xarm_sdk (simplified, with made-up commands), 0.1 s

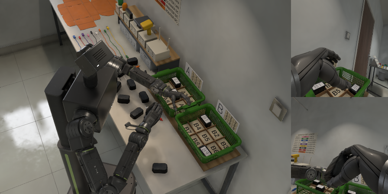R 325 87 1117, -13 89 -43, 56 43 71, 74, tips 13 -3 105, 17 84 105, 3 83 105, -11 82 102, -24 79 90. L 468 243 1014, 54 -75 -39, -80 -32 -50, 66, tips 13 0 105, 18 -79 106, 4 -79 105, -10 -79 102, -23 -80 90. Base. Camera 543 -971 2370, -16 66 -73, 97 25 1
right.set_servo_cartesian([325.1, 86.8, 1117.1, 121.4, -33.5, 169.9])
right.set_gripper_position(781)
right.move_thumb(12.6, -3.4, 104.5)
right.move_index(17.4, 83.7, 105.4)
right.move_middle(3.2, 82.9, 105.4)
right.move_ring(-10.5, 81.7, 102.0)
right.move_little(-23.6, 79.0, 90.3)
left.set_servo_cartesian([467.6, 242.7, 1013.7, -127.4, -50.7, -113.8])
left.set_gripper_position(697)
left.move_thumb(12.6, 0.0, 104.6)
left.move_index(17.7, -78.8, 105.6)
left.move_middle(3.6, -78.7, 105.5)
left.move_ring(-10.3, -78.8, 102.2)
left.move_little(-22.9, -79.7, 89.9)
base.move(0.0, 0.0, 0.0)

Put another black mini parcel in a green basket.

right.set_servo_cartesian([378.2, 35.8, 1100.3, 108.9, -45.9, 171.0])
right.set_gripper_position(628)
right.move_thumb(12.6, 16.2, 106.1)
right.move_index(16.7, 73.5, 107.3)
right.move_middle(3.4, 76.8, 105.5)
right.move_ring(-10.3, 78.6, 102.2)
right.move_little(-23.6, 78.2, 90.3)
left.set_servo_cartesian([467.4, 167.3, 1021.9, -113.5, -57.2, -138.9])
left.set_gripper_position(698)
left.move_index(17.7, -78.9, 105.6)
left.move_middle(3.6, -78.6, 105.5)
left.move_ring(-10.3, -79.0, 102.2)
left.move_little(-22.8, -79.1, 90.3)
